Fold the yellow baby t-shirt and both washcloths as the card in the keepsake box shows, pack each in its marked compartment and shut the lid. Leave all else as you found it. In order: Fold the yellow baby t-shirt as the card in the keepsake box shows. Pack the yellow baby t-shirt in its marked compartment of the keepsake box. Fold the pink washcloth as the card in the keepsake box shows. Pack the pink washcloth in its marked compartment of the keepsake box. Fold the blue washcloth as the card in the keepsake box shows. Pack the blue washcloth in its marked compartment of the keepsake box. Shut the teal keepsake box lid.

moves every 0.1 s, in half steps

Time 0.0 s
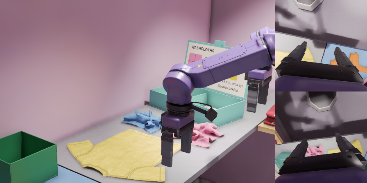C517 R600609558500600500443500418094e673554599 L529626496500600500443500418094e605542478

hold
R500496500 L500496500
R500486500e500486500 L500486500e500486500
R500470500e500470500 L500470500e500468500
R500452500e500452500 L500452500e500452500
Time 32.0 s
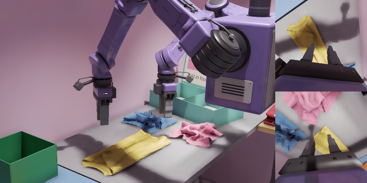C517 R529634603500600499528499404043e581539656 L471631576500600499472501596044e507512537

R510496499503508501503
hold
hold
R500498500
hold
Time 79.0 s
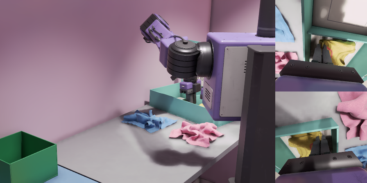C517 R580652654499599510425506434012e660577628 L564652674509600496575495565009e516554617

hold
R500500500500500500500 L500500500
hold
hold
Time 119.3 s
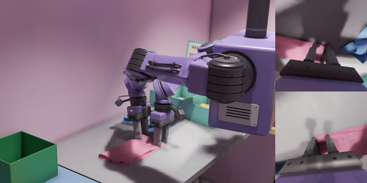C517 R524660595497600495441494420034e578584660 L507660609512598485560505580033e506571541

R500508500 L502508499
R499508498500500500494 L499508498500500500495
hold
R497506497500502500493 L496506495498500501493
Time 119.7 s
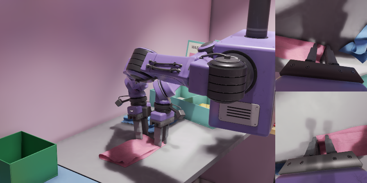C517 R524660595497600495441494420028e578584660 L507660609512598486560504580029e505571541

R496504495 L496506493
R494504494500500500494 L493504492498500501493
R494504494 L493506490
R494504494500500500494 L493506490500500500495
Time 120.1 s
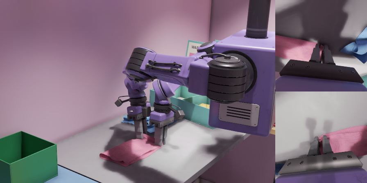C517 R524660594497600495440494420016e577584660 L507660608512598485560505580015e505571540

R496504493 L493504492
R496506493500500500495 L494506494500500500495
R496506493500500500495 L494506494500500500495
R496506493 L494506494
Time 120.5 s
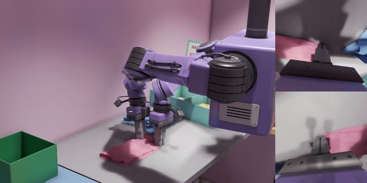C517 R523660593496600496440494420006e576584659 L506660607512598486560504580004e504570539

L494504494
hold
R499506496499500498490 L495506497
R499506498
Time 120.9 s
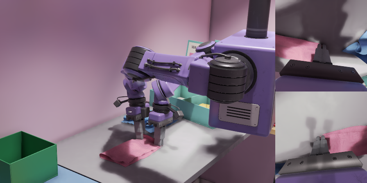C517 R522660593496600496440494420004e575584659 L506660606512598486559504580004e503570539

hold
hold
R498496494501500497500 L494494496499500498500
R495484491503500497500 L491482490503500497500
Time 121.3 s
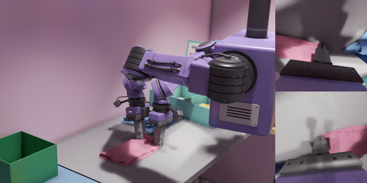C517 R522660593497600496440495420003e575584659 L506660606512598486559504580004e503570539

R488468483504500494500 L484464484505500496500
R482456476506500494500 L480450477508502493500
R478446469508500493500e452470474 L476444472508502493500
R474446466510502493500 L474446466508502493500
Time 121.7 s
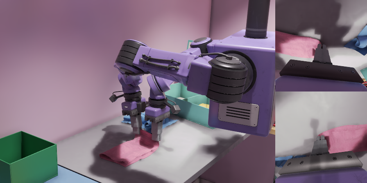C517 R519652589500600500440500420002e569580656 L502652602516598490560499580004e498564533

R471452461508502493500 L471452461508500493500
R466460459508502493500 L466458459508500493500
R464466455508500493500e441478448 L462464453508500493500
R461470452508500493500 L461470452506502494500
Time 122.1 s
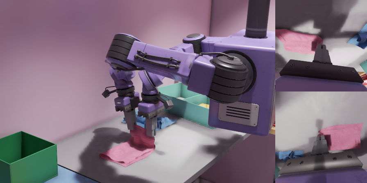C517 R514645582504600505439506421002e559575648 L497645595519598495560492580003e492558523

R461478450508500493500 L459478450506502494500
R461484450507500496500 L458486448506502494500e471500436
R460492448507502496500 L458492448508500493500
R458496448507502496500e454498431 L458496446508502493500
